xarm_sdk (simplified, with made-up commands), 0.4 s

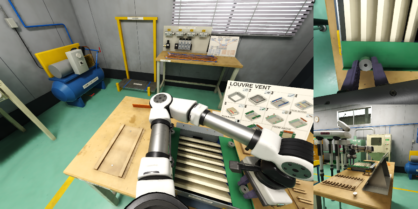R 370 -300 85, 0 0 -100, 100 -1 0, 25. Base. Head 0 39. Camera 256 0 549, 78 0 -63, 0 -100 0
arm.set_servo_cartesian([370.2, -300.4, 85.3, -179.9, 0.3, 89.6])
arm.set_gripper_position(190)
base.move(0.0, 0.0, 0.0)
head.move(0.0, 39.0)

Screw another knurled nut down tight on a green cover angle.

arm.set_servo_cartesian([370.3, -299.4, 85.3, -180.0, 0.2, 95.2])
arm.set_gripper_position(308)
base.move(-0.1, 0.1, 0.0)
